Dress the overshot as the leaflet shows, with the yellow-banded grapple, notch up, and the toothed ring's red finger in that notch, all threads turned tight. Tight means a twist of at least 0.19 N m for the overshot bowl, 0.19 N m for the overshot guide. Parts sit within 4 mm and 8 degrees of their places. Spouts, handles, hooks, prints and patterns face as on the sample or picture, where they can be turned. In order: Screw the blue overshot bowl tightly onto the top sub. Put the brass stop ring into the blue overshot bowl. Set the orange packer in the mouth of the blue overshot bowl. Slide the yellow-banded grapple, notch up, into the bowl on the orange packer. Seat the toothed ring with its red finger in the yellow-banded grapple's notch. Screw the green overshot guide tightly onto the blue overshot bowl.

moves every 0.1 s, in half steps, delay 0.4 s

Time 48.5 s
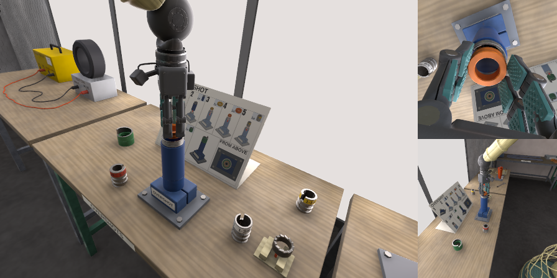C532 R484564368500600500473500596045e400433321

hold
hold
R500504500
R500502500500500500512
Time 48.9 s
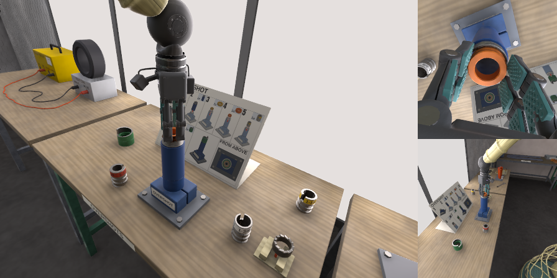C532 R484566368500600500473500596045e401434322

R500500500
hold
hold
hold
hold
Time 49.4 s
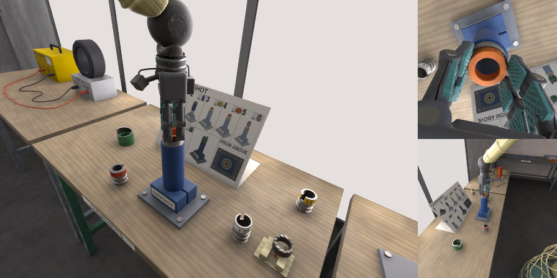C532 R484566368500600500473500596050e401434322

hold
R500482500
R504466499500500500508
R530470498
R561488497
R585508498
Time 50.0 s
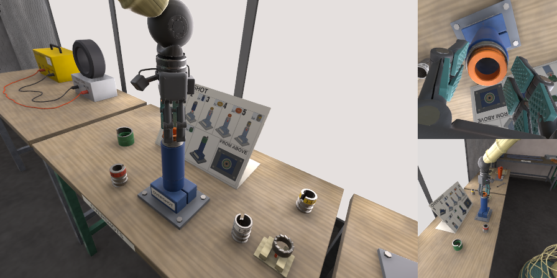C532 R484566368500600500473500596057e401434322

R600516499
R602518496
R600520497
R600524497e576548512
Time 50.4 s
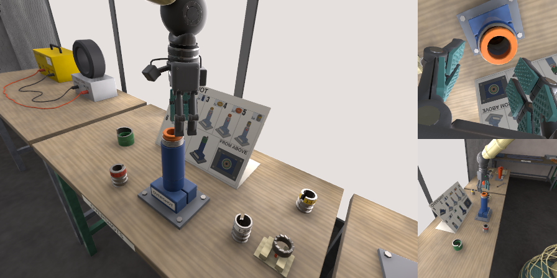C532 R493561368500600500473500596065e404434320

R602528496
R600528499
R598528497
R597530495
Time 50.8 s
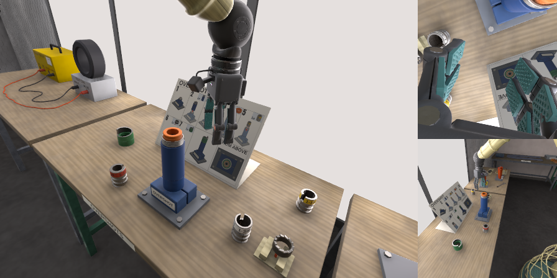C532 R515565367500600500473500596065e422442322

R598534497
R598536497
R596538498
R594540498
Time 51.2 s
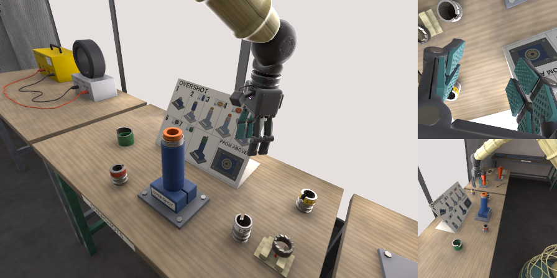C532 R537572366500600500473500596065e439454323

R592544499
R590550499
R587556497
R579562497
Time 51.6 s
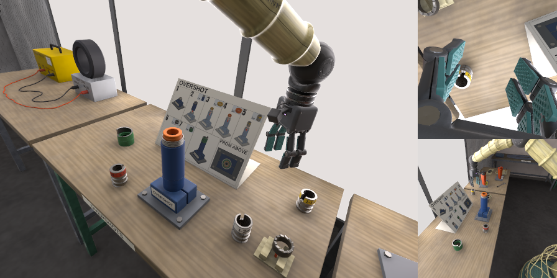C532 R558580366499600499473500596065e456470323

R567566498
R541558501
R517544502
R501518504
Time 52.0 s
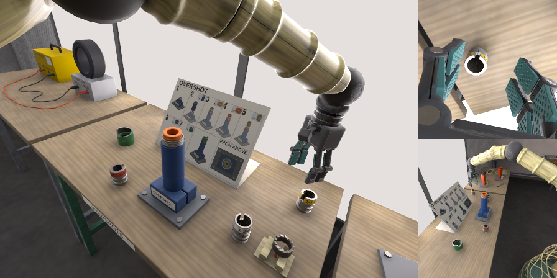C532 R578591365500600499473501596065e471492321

R492498502
hold
hold
R482506504
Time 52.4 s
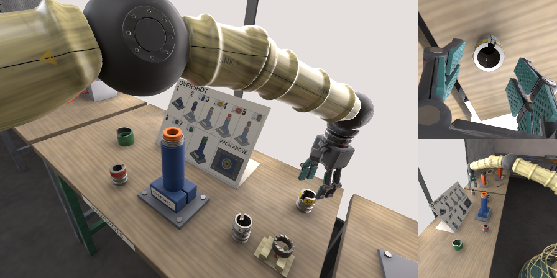C532 R587604364499600500473500596065e479510319

R482524504
R486536501
R492536500e525584494
R496530499
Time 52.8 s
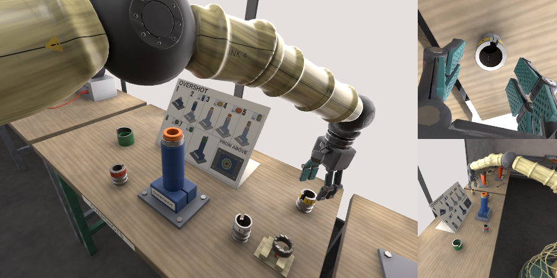C532 R588603364500600500473500596065e477505320

R498524500
R500516498
hold
hold
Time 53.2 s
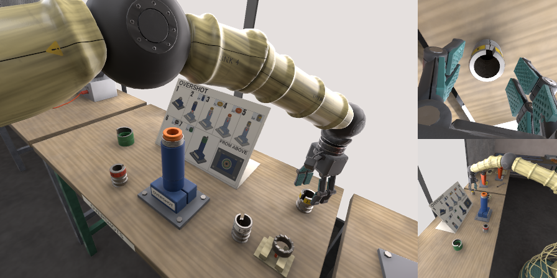C532 R586610365501600500473500596065e477508321

R502508498500500500467
hold
R503506497
hold
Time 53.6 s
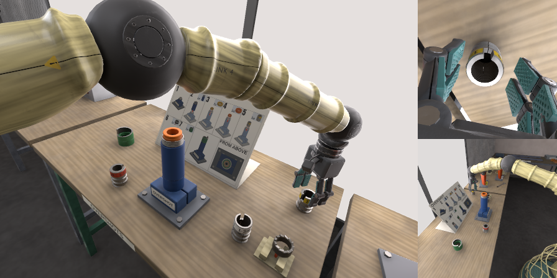C532 R585611365500600500473500596065e479514321

hold
hold
R498482500500500500500
R496458501500498500500
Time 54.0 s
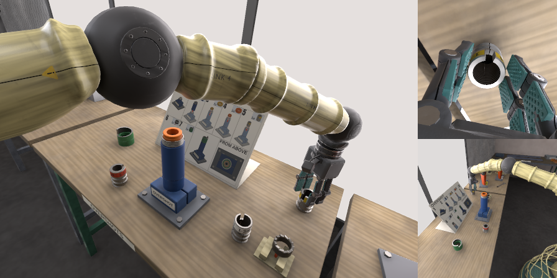C532 R585612365500600500473500596046e480516320

R480422502500492500500
R458394503500488500500
R433384504500486498500
R413388506500486498500
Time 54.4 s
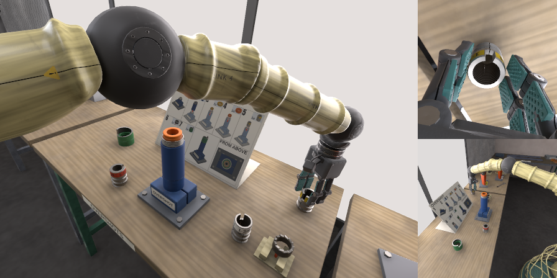C532 R586610365500600500473500596046e480516320

R398394510500486498500
R390400510498486498500
R386408510498484498500e464446495
R388418512498484500500
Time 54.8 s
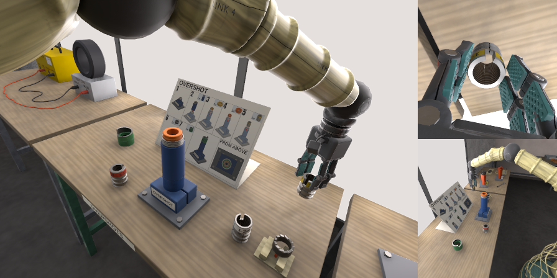C532 R580593364500600501465499594046e472493321

R390428512500484500500
R395438508500486500500
R401446505498486502500
R407452504498484502500
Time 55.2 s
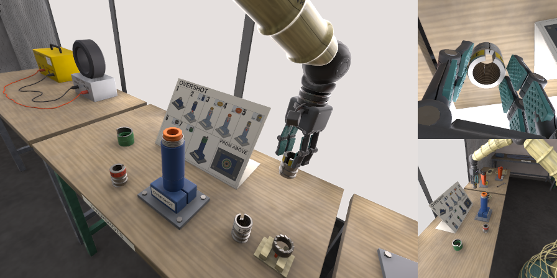C532 R560575364501600500455500589046e453465321

R415460502500484502500
R421466497501486504500
R425472492501486506500e441452482
R407466498501486504500e430450480
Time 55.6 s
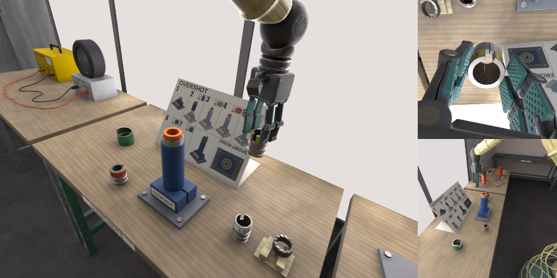C532 R535561366502600500446501584046e438449318

R386454504500486500500
R376454504500486498500
R376460504500486498500
R388474504498486500500
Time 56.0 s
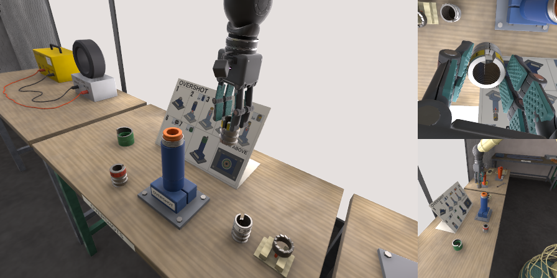C532 R517554366500600500437499577046e426438314

R422496500
R463514498500496502500
R487516497
hold
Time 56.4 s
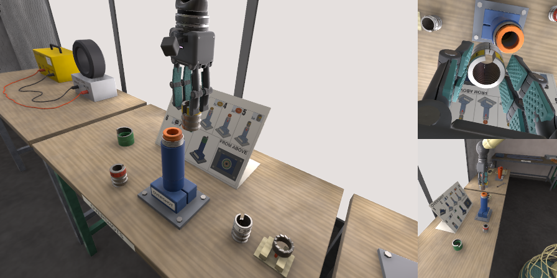C532 R491546367501600500429501570046e407427308

R490490500500500500500
hold
R502498500
R504508499
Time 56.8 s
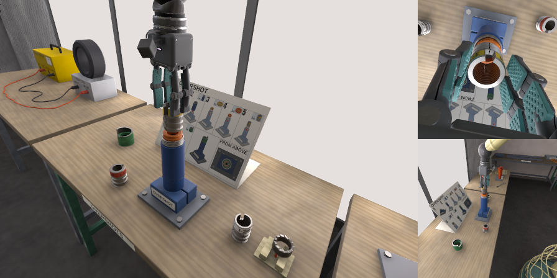C532 R484548367500600500427500568046e401425307

R498512498
R496514499
R498516498
R500520498
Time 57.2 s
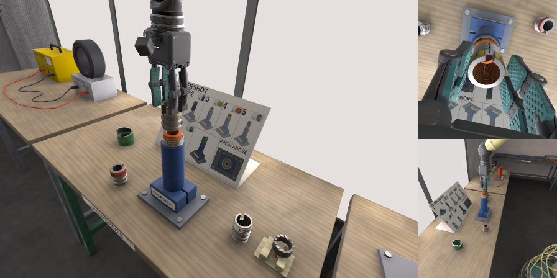C532 R483548367500600500427500568046e401425306

R500528498
R500540500
R500548500
R498552500
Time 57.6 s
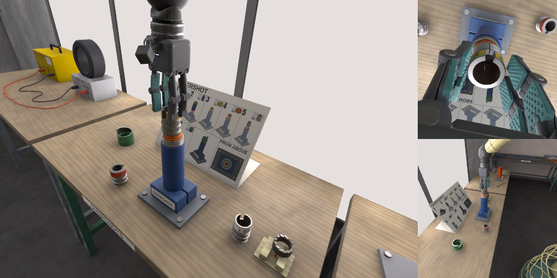C532 R483551367500600500427500568046e403426307

R496560501
R498562500
R498556500
R498540498
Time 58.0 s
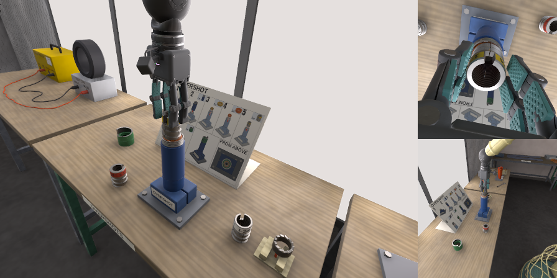C532 R483556367501600501427500568046e405427309

R496528499
hold
hold
R493502497
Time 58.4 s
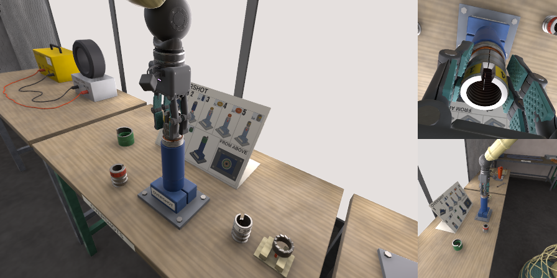C532 R483564367501600501427500568046e409429311

R496500501498500502512e497504507
R498498500
hold
hold
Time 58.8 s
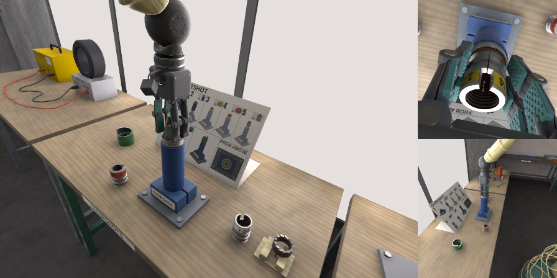C532 R484566368501600501427501568046e408430313

R500500498
R498486500
R498472500
R500464500
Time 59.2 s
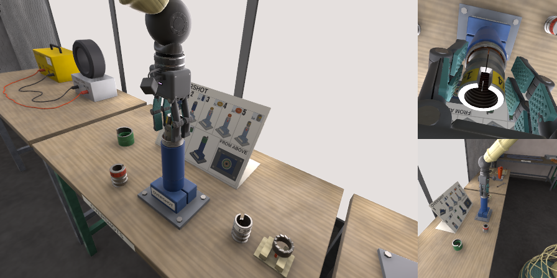C532 R483565368501600500427500568058e408431313

R500466502
R500478502
hold
hold
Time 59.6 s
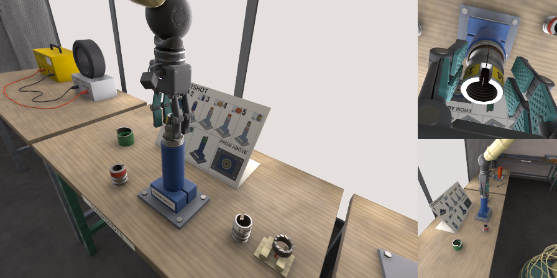C532 R483562368500600500427500568058e407430312

hold
R503500503493500508500
R505502505488500513500
R510504508485500516500
R510502508485500516500
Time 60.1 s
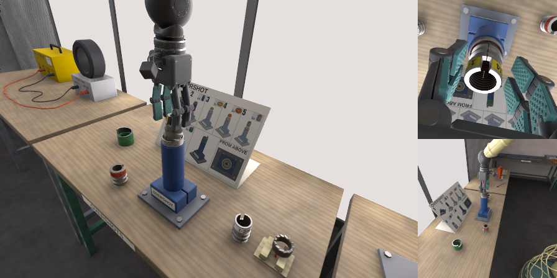C532 R484558368500600500427500568058e405428311

R508500507485500516500
R505500505486500513500
R503500503491500508500
hold
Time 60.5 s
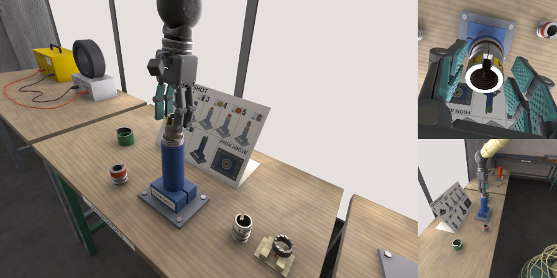C532 R485558369493599493427499568058e410432314

hold
R498498500500500500474
hold
hold
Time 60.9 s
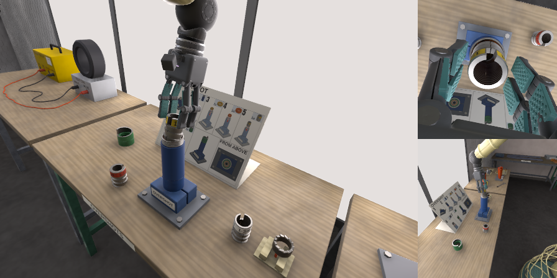C532 R486559370484597484427499568058e415437319

hold
hold
hold
hold
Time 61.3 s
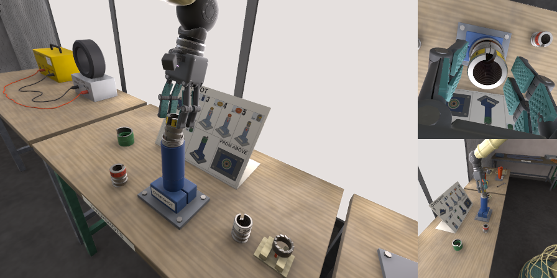C532 R486558370483597483427499568058e415437319

hold
hold
hold
R498498498
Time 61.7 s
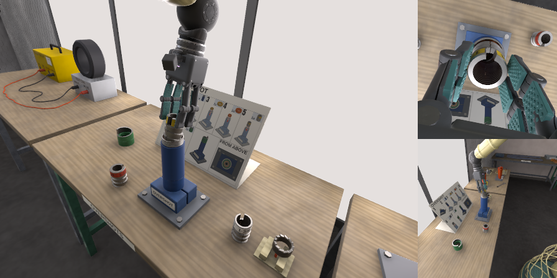C532 R486559370483597484427499568045e415437319

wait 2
R495496497503502497500
R493494495509502492500
R490492494510502490500
R490492494512502487500
R490492494512502487500
R490492494512502487500
R492492493512502489500
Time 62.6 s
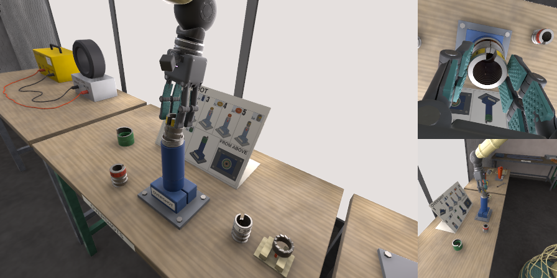C532 R486558370486598487427499569045e413435317

R494492493509500492500
R497494497505500495500
hold
R498496500
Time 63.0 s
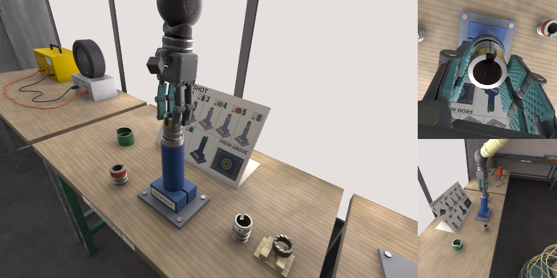C532 R484557369496600496428500570045e407430313

hold
R498496498
R498502498
R498510500
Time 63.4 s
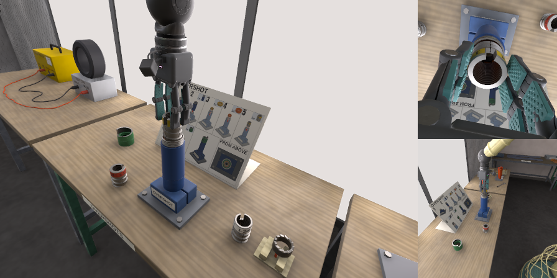C532 R484557368500600500429500570045e405428310

R498516500
R498520498
R498520498
R498518498
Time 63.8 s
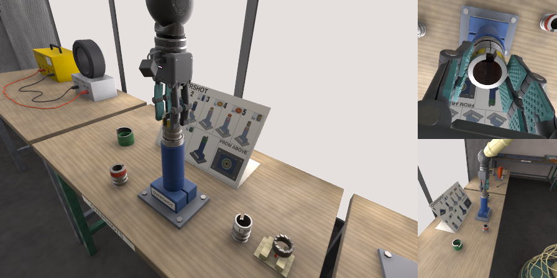C532 R484557368500600500429500570045e405428310

hold
hold
R500508500
hold
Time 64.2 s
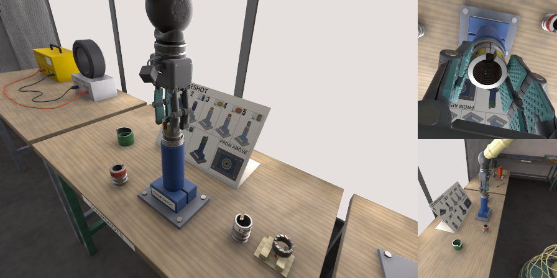C532 R484560368501600500429500570045e406429311

R500508500
R500516500
R500526500
R500532500
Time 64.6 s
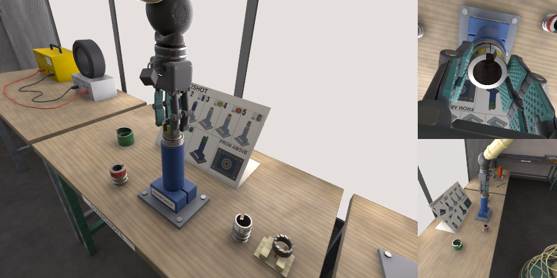C532 R484561368500600500429500570045e407429312

R500532500
R500524500
hold
hold
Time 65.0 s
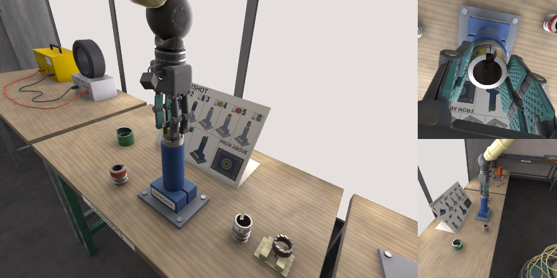C532 R484563368500600500429500570045e408430312

hold
R498504500
R498500500500500500511e493500506
R498498500
hold
R500498500
